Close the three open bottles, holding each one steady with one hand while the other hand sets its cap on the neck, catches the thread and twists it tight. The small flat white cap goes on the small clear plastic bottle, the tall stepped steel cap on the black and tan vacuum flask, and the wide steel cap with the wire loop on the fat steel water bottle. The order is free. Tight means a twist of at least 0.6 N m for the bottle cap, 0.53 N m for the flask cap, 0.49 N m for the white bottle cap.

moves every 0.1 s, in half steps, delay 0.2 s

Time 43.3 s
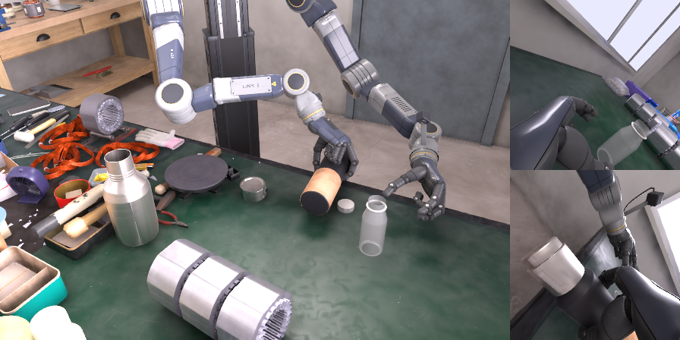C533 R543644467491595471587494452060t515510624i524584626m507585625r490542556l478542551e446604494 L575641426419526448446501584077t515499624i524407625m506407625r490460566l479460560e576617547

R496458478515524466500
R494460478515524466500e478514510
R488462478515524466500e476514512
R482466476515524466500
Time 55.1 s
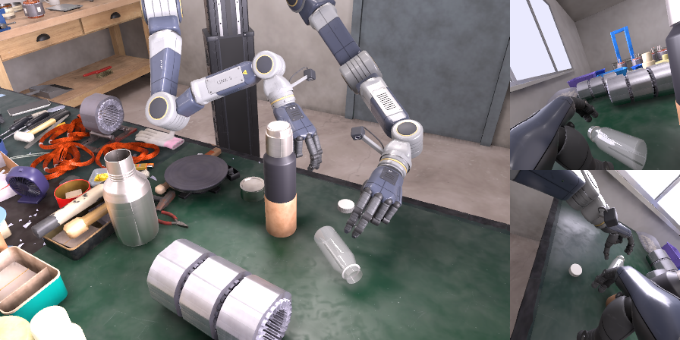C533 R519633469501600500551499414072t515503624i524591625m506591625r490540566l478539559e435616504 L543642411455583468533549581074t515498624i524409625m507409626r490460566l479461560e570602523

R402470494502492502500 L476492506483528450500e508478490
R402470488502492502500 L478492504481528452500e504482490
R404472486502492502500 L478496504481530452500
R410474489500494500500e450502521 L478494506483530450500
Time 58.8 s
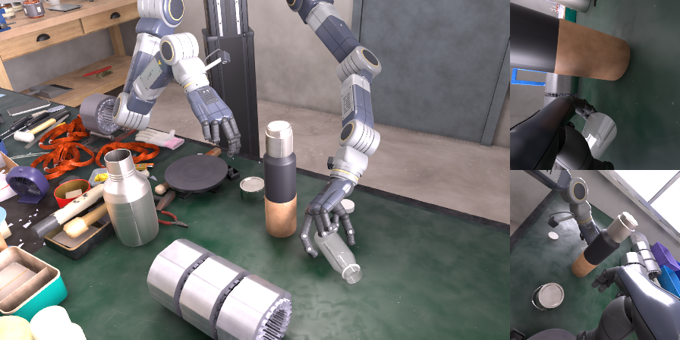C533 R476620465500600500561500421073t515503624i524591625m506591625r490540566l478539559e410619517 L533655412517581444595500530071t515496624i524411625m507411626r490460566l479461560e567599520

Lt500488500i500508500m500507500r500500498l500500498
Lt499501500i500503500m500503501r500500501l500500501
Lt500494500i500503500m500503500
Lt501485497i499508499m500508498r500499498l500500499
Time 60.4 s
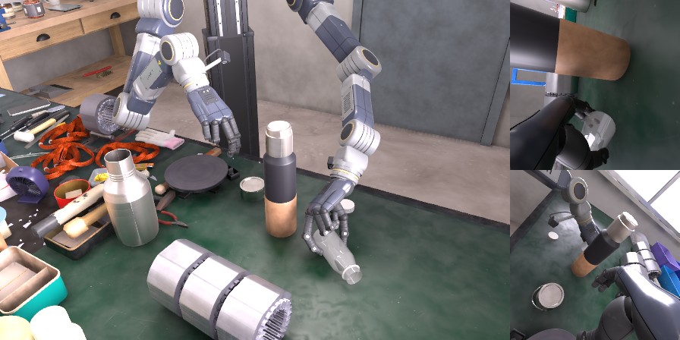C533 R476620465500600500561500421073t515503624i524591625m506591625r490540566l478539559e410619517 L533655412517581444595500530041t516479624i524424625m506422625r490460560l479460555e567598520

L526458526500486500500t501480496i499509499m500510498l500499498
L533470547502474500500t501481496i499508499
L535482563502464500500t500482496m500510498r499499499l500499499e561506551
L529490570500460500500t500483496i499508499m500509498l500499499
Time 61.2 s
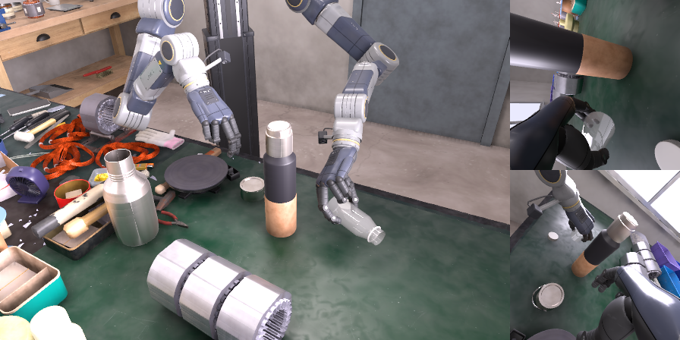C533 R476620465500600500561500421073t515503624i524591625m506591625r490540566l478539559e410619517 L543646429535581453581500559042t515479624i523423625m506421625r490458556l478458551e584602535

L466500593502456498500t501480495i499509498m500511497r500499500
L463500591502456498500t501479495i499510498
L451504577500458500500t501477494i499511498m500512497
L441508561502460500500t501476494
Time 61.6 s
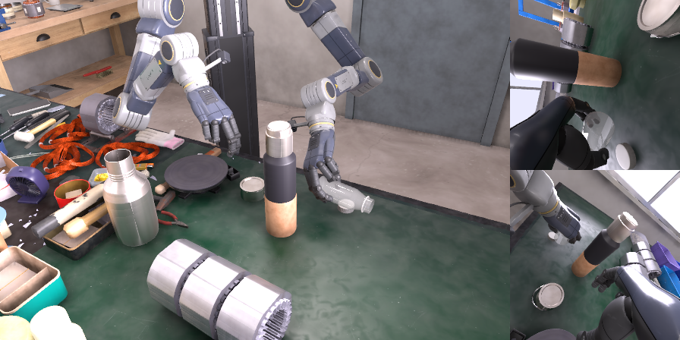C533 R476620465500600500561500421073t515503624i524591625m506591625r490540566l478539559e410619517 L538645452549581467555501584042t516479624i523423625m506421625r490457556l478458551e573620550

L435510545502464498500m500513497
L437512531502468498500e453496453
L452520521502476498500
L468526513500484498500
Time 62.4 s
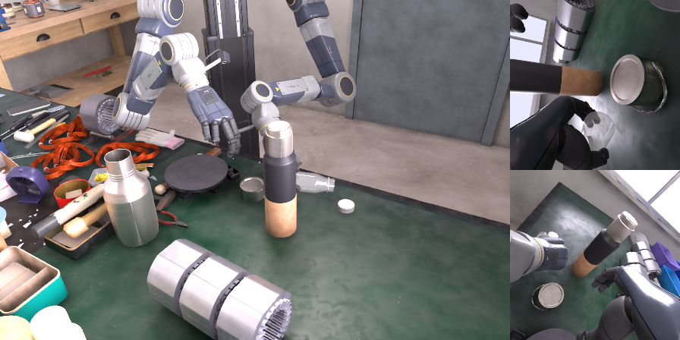C533 R476620465500600500561500421073t515503624i524591625m506591625r490540566l478539559e410619517 L519653467558581488519500598041t515479624i524424625m507422625r490457556l478458551e558623544

hold
hold
L500500502
L500502502t501483496i499508499m500509498
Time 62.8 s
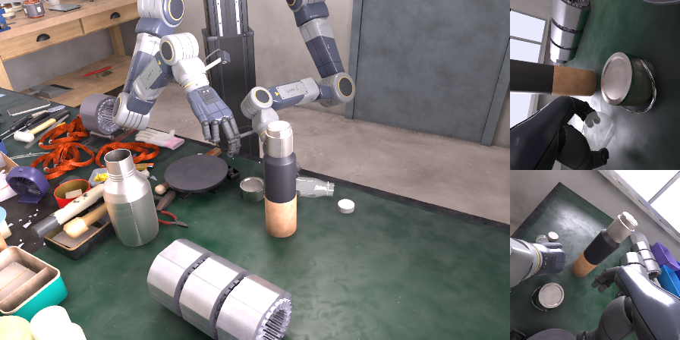C533 R476620465500600500561500421073t515503624i524591625m506591625r490540566l478539559e411619517 L519655467558581488519500598041t515479624i524424625m507422625r490457556l478458551e557623544

Lt500494499i500503500m500503500
L502500502502500500500t500501500i500499500m500499500
L502500502t500502500i500498500m500498500
Lt501500500i500499500m500499500
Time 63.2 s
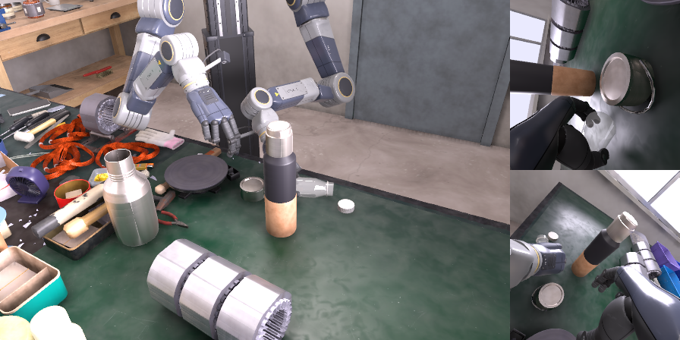C533 R476620465500600500561500421073t515503624i524591625m506591625r490540566l478539559e410619517 L519655467558581489520500598044t515480624i524423625m507421625r490457556l478458551e557623544

Lt500501500i500499500m500499500
Lt500509500i500494500m500494500r500501501l500501501
Lt499518500i500487500m500487500r500500503l500500503
Lt500514500i500489500m500489500r500501505l500501504
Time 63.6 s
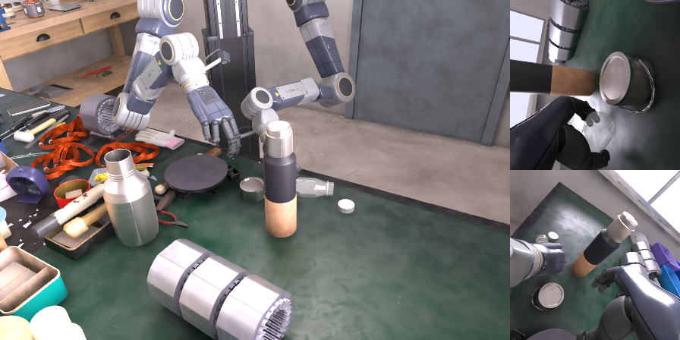C533 R476620465500600500561500421073t515503624i524591625m506591625r490540566l478539559e410619517 L519655467558581489520499598049t516483624i524420625m507418625r490457556l478458551e557623544

Lt500508500i500494500m499496500r500503505l501503504
Lr500502505l501502505
Lr500500503
Lr500499503
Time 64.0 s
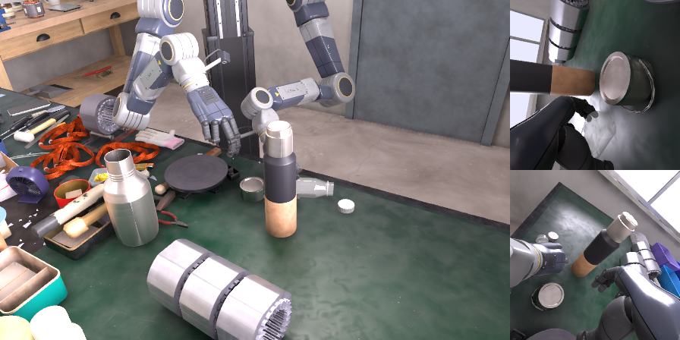C533 R476620465500600500561500421073t515503624i524591625m506591625r490540566l478539559e410619517 L519655467558581489520499598073t515497625i524410625m506409625r490460562l479461556e557623544

L500496502498500500500r500500502l500500502
L500482502
L500462502498500502500r500501501
L502442500
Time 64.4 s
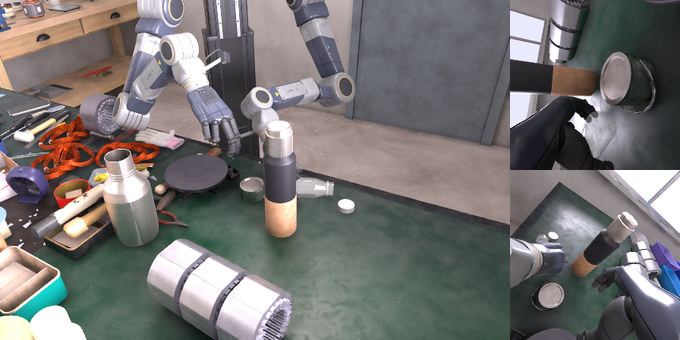C533 R476620465500600500561500421073t515503624i524591625m506591625r490540566l478539559e410619517 L519654467558581488519500598073t515497625i524410625m506410625r490459565l479461559e557623544

L508434500502502502500t500497500i500504500m500504500e510484476
L532440493508512512500t500496500e532488497
L558454485514524522500e550494523
L574468479516532528500t500493500i500503500m500503500l500500499e557494533
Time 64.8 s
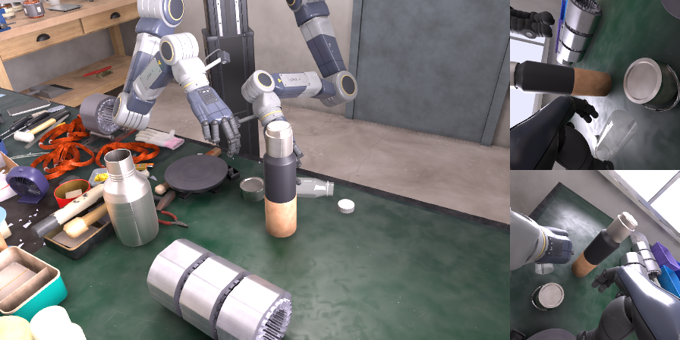C533 R476620465500600500561500421073t515503624i524591625m506591625r490540566l478539559e411619517 L522641466554583488523499597068t515495625i524413625m506412625r490460566l479461560e561621542

L576478477517536532500t500499500i500501500m500501500l501500500
L572486471517536534500t500494500i499503500m500503500l500500499
L565496465517536534500t500502500i500499500m500499500l500500501
L557506459517534532500
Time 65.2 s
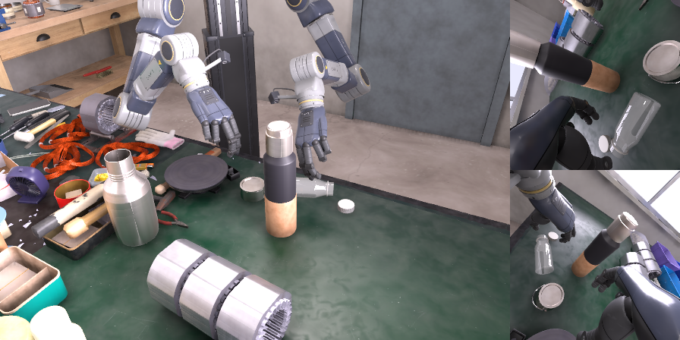C533 R476620465500600500561500421073t515503624i524591625m506591625r490540566l478539559e410619517 L537637460530595489548495587061t515491625i524415625m506415625r490460566l479461559e573619547

L549512457517534532500
L539518463514530528500
L528524472510522522500
L514530486506512514500l500500499
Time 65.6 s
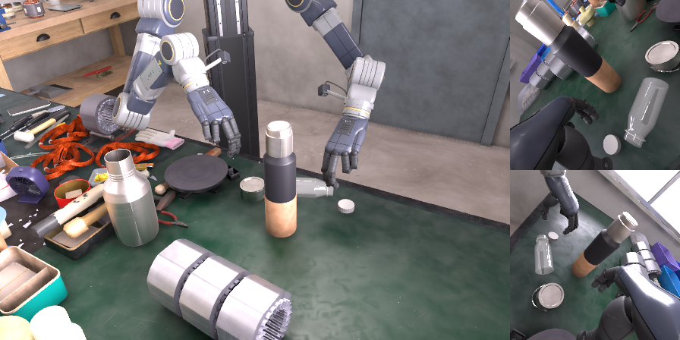C533 R476620465500600500561500421073t515503624i524591625m506591625r490540566l478539559e410619517 L547640451506600497569498572064t515492625i524414625m506414625r490460566l478461560e579611541

L502532496
L498522502
hold
hold
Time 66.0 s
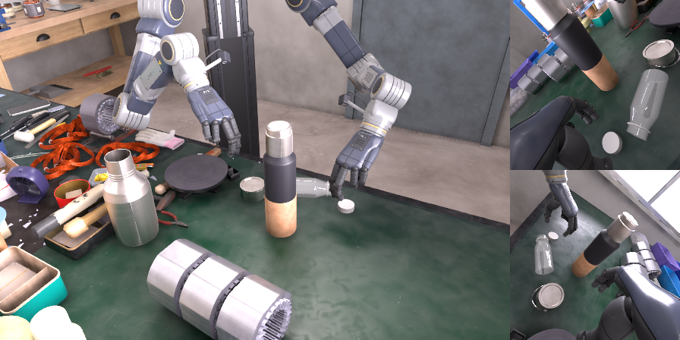C533 R476620465500600500561500421073t515503624i524591625m506591625r490540566l478539559e410619517 L549646449499600500573501568064t515493625i524414625m506414625r490460566l478461559e579610539

hold
L500512502
L500526500
L500536500500500498500
L500540502t500497500i500504500m500504500
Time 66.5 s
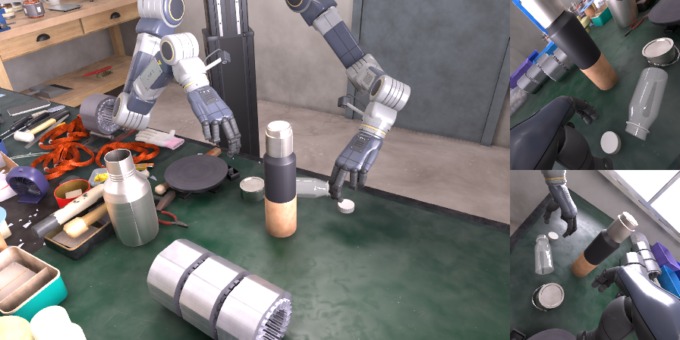C533 R476620465500600500561500421073t515503624i524591625m506591625r490540566l478539559e410619517 L549648449499600499573501568064t515493625i524414625m506414625r490460566l478461559e578611540

L498538502t500496500i500502500m500502500
L498528500t500487499i499506500m500506499r500500498l501500498
L500514500500502500500t500496500i500505500m500505500r500500501l501500500
Lt500496500i500505500r500500501
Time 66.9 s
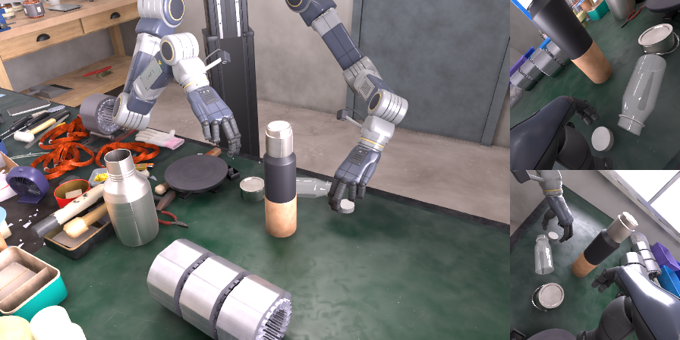C533 R476620465500600500561500421073t515503624i524591625m506591625r490540566l478539559e410619517 L549656449500600500573500568059t515490625i524416625m506416625r490460566l478461559e576613541

Lt500497500i500505500m500504500
Li500505500m500505500
Li500505500m500505500
Lt500496500i500505500m500505500
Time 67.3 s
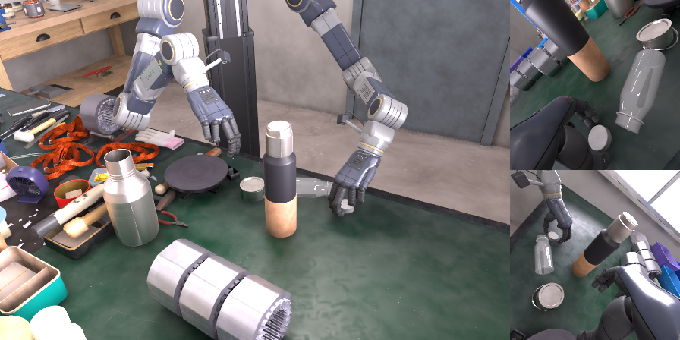C533 R476620465500600500561500421073t515503624i524591625m506591625r490540566l478539559e410619517 L549657449500600500574500568046t515483624i524423625m506422625r490460566l479461559e575613541

Li500504500m500504500
R504500504500502500500 Lt500498500i500502500m500501500
R518506510500508502500 Lt500490498i500506499m500505499r500500498l500500499
R534512519498516504500 Lt501480495i499510497m500509497r500500497l500500497
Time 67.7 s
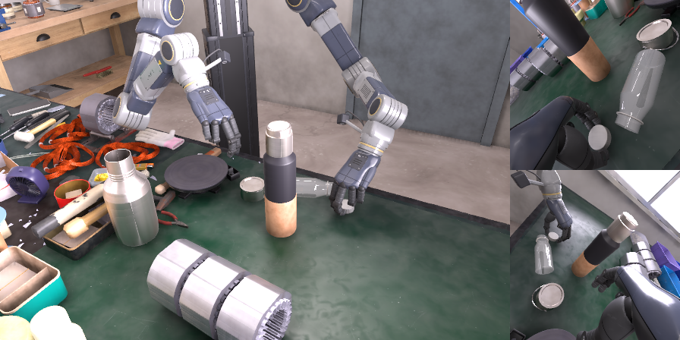C533 R476620465500600500561500421073t515503624i524591625m506591625r490540566l478539559e411619517 L549657449500600500574500568037t515479624i524428626m506428625r490460566l479461559e575613541

R552518525498524508500 Lt502479494i499511497m500510497
R566522527498530510500 L500496502t502482496i499511498r500500497
R578528521498534512500 L500478502500498500500t502485497i499510498m500507498r500500497l501499498
R584532511496538512500 L502456500t501487497i498509498l501499498e514484494
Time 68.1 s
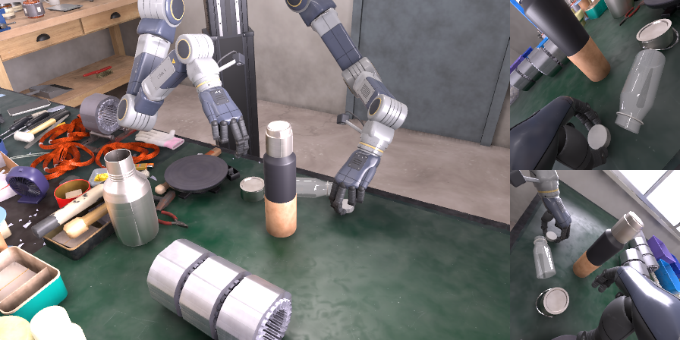C533 R485623469495600500549502413073t515503624i524591625m506591625r490540566l478539559e419620513 L549657449500600500574500568032t515476624i524429625m506430625r490460563l479461557e576613541

R588532499496540512500 L514436490500494500500t501489498i498507499m500505499r500500497l501499498
R588530489496540512500e599464452 L528428478500488500500t501492498i499505499m500503499r500500497l500500498
R586530485496540512500e605460462 L543428467500484500500t501493499i500504499m500502500l500500498
R584530483496540512500 L553432459500480500500t500495499m500501500r499499498l500500498
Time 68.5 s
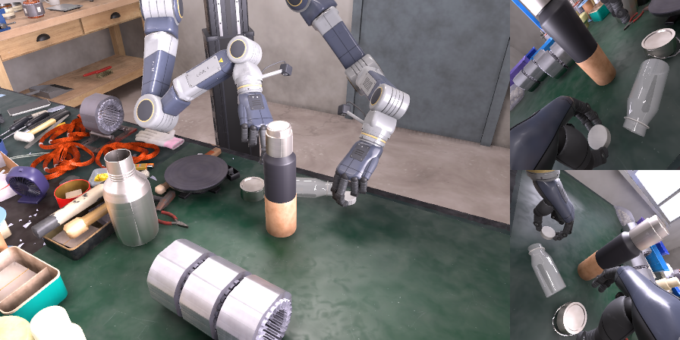C533 R503630469486599500522503402073t515503624i524591625m506591625r490540566l478539559e438614502 L551647447500600500571500570033t515477624i524429625m506430625r491460560l479460554e579609538

R576528485498536510500 L553438457500478500500l500499499
R564524487498530508500 L547446463500480500500r499498500
R550520491498524506500 L536454471500484500500t501493499m500502499r500498500
R538516495498518504500 L526466478500488498500m500503499r500498499
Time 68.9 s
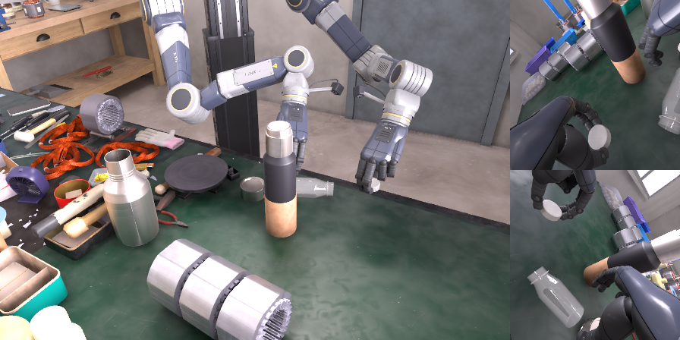C533 R519636466478597503495502400073t515503624i524591625m506591625r490540566l478539559e456607500 L561635439500600500561500579034t515478624i524429625m506429625r490459558l479459552e582601533

R520508496498510502500 L514480488498494498500t501492499i499505499l500500499
Lr500499498
Ll500499499
hold
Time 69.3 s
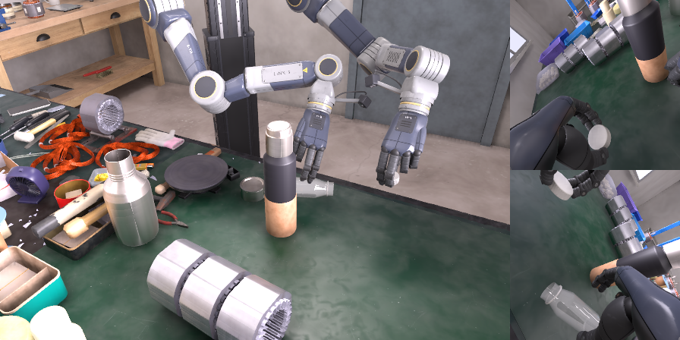C533 R528640464474596505481500402073t515503624i524591625m506591625r490540566l478539559e469602501 L568627434500600500554500584033t515478624i524429625m506430625r490457557l478459552e583596529

hold
Lt501493499
hold
R496498502 L496500502
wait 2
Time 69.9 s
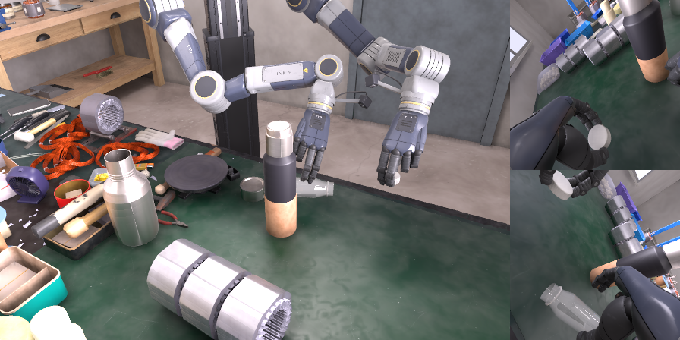C533 R528640464474597505481500402073t515503624i524591625m506591625r490540566l478539559e469602501 L568627434500600500554500584034t515478624i524429625m506430625r490457556l478458551e583596529

Lm500502500r500501501l500501501
hold
R498506502 Li499504500
R498518502 Lt501494499
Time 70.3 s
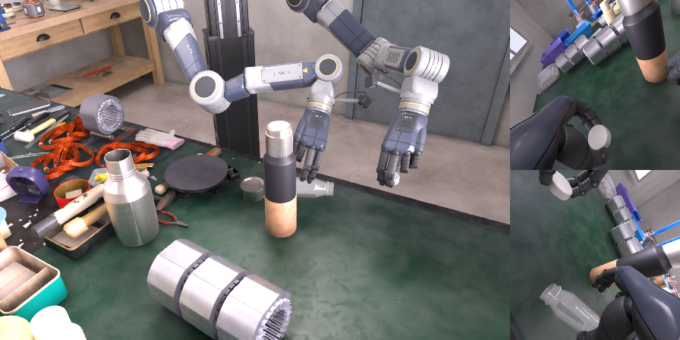C533 R527640464474597505481500402073t515503624i524591625m506591625r490540566l478539559e469602501 L568628434500600500554500584034t516478624i524429625m506430625r490457557l478458551e583596529

R498532502
R498540502 Lt500496499i499504499m501501499r500500501l501500501
R498546502 Lt500497499i500503499r500500502l501500502
R498546502500498498500 Lt500498500r500501503l501501502
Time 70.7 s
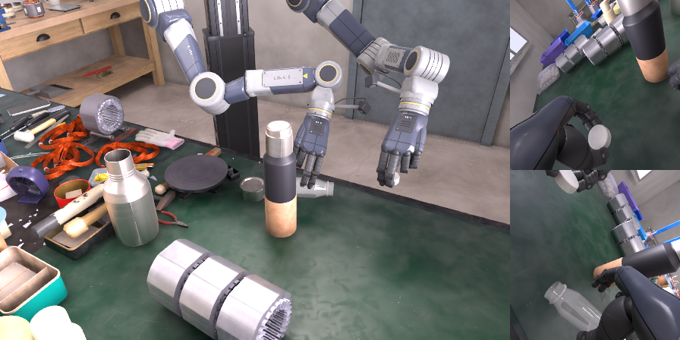C533 R527645464474597505481500402073t515503624i524591625m506591625r490540566l478539559e468603502 L568628434500600500554500584034t516478624i524429626m506430625r490458557l478459552e583596529

R498542502 Lt500495500m500501500l501501502
R498534502 Lt501491499i499505499m500503500
R498520502 Lt501489498m500503499r500499498l500499499
R498508502 Lt501491498i499506499m500504499l500499498
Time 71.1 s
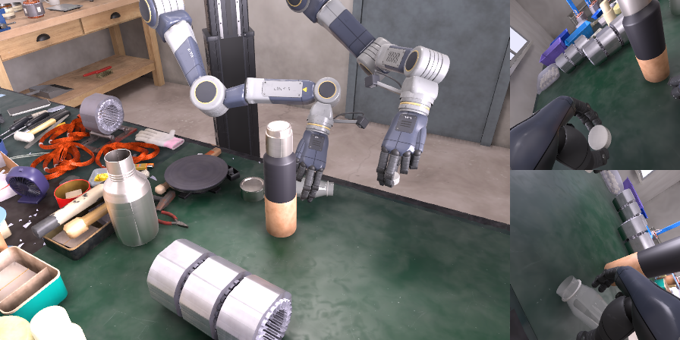C533 R527655464475597505482500402073t515503624i524591625m506591625r490540566l478539559e468606505 L568628434500600500554500584034t515478625i524429625m507430625r490459560l479460554e583596529

Lt501493499i499505499m500503499
Lt500495499i499504499m500502499
Rt500506500i500494500m500495500 Li499504500m500502500
Lt500496500m500501500r500501501l500500501
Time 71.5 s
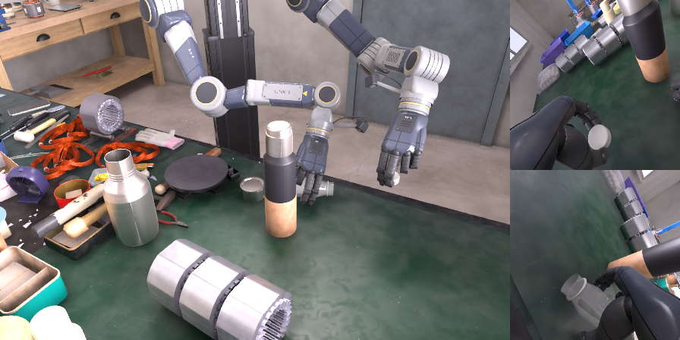C533 R528657464475597505482500402073t515503624i524591625m506591625r490540566l478539559e468607505 L568628434500600500554500584034t516478624i524429625m506430625r490458558l479459553e583596529

Rm500495500 Lt501494499
Rt501507500i500497500m500497500 Lt501495499
Rt500503500i500496500m500497500 Lt501496499i500503499r500500501l500501502
Rt500504500i500495500m500495500 Lt500497500m500501500r500500502
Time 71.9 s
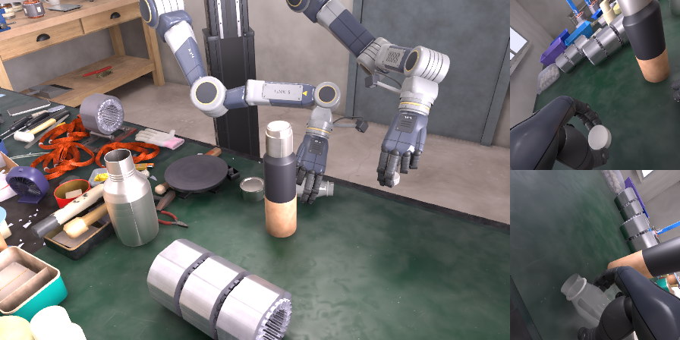C533 R527657464475597505482500402061t515509624i524585625m506586625r490540566l478539559e468607505 L568628434500600500554500584034t516478624i523429626m506430625r490459559l478459553e583596529

Rt500504500i500495500m500493500 Lt500498500i500502499r500500503l501501502
Rt500504500i500495500m500495500 Lt500497500l501500502
Rt500511500i500489500m500489500
Rt500506500i499497500m500497500 Ll500500501
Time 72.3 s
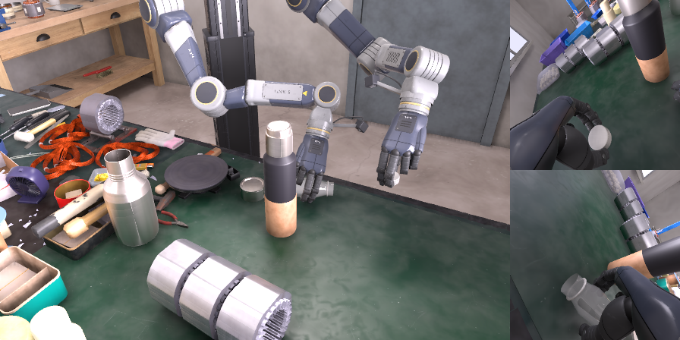C533 R528657464475597505482500402051t515514624i524580625m506580625r490540566l478539559e468607505 L568628434500600500554500584035t516479625i524429625m506430625r490459561l479460555e583596529

Rt501514498i499493499m500493498r500500497l501501498 Lr500501501
Rt502524494i499490498m500489496
Rt502530491i499485497m500485495r500500497l501501497
Rt501525492i499487497r500500497l501500498
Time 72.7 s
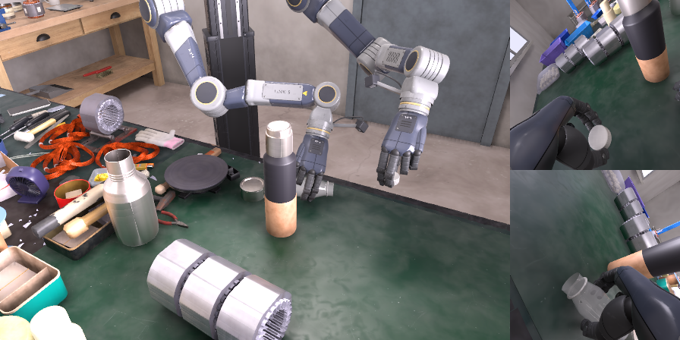C533 R528657464475597505482500402035t516523624i523572625m506574625r490540564l479540558e468607505 L568628434500600500554500584035t516479625i524429625m506430625r490459563l479460557e583596529

Rt501527491i498484496m499482495l500500498 Ll500500501
Rr500500497l500500498
Rl500500498
R500488500t501528491r500501497l500501498
R506468498e508482488
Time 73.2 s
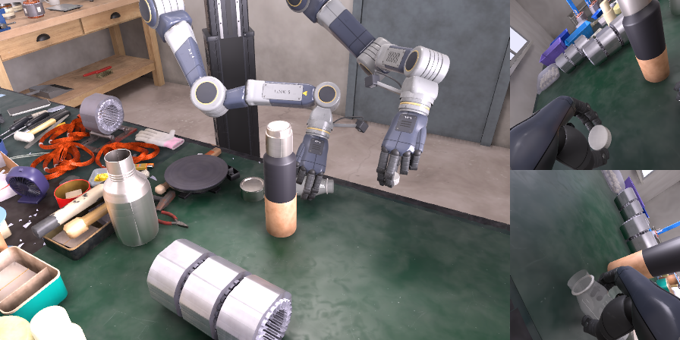C533 R528657464475597505482500402031t516524624i523570625m506572625r490540561l479540555e468607505 L568628434500600500554500584035t516479625i524429625m506430625r490460563l478460557e583596529

R514458496496500492500t500528491i499486497m500485495r500501497l500501498
R518460490492502480500
R520466486488504470500 L498498502
R522470484487506464500r499501499l500501498
